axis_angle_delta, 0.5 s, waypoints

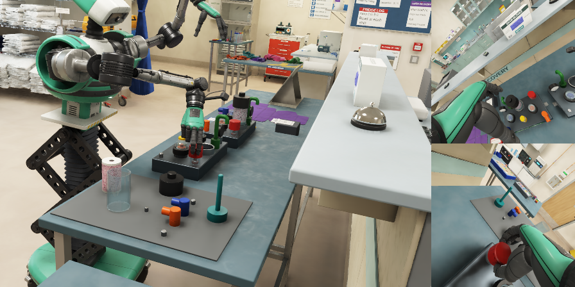R 509 -185 102, 0 0 -100, 23 -97 0, 45, tips 12 16 124, 23 77 126, 5 76 125, -10 42 58, -22 40 53. L 427 252 447, 0 0 -100, -100 0 0, 96, tips 15 12 123, 21 -106 124, 4 -106 125, -13 -107 122, -28 -104 102. Base. Camera 818 -1459 575, -18 93 -33, 97 21 8

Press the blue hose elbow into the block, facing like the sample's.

right position: 0.0 0.0 2.0; rotation: 0.00 0.02 1.00 0.5; gripper: 5.8; thumb: 0.2 -0.7 0.0; index: 0.0 0.6 0.0; middle: 0.2 0.6 0.0; ring: 0.0 0.0 0.6; little: 0.1 -0.2 0.4
left position: 0.0 0.0 0.0
base: 0.0 0.0 0.0
